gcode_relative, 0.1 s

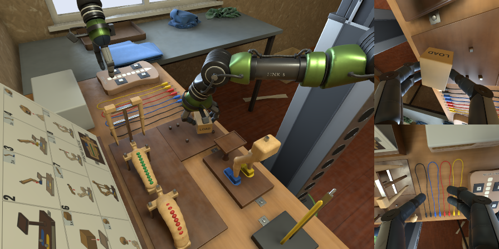R 648 -299 204, -1 0 -100, 14 -99 0, 41, tips 0 -30 145, 12 28 146, -12 28 146. L 397 -91 68, -31 -19 -93, 93 -25 -26, 45, tips 0 30 144, 12 -32 146, -12 -33 146. Base. Camera 669 382 558, -30 -66 -69, -92 40 2

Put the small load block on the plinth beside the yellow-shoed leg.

T2 G91 G1 X-6.0 Y5.0 Z7.5 A0.0 B0.5 C5.4 S30.1
